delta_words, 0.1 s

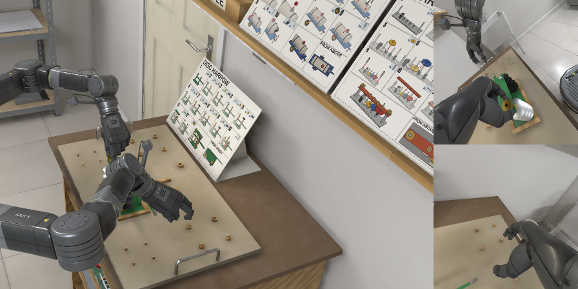R -30 1006 1129, 12 91 40, 95 0 -30, 69, tips 15 5 124, 24 89 125, 6 89 125, -10 41 66, -21 39 60. L -236 1004 1351, -1 100 1, -49 -1 87, 11, tips 16 -29 124, 15 -65 125, 7 -45 63, -10 -41 57, -22 -41 51. Base. Camera 1157, 5 56 82, 100 -9 0

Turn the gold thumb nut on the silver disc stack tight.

R right 1 tipaway 0 open 1t500500500m500500500r500500500l500500499 L right 2 tipnear 1 cw 12 close 11t500499500i500501500m500500501r500500500l500500501
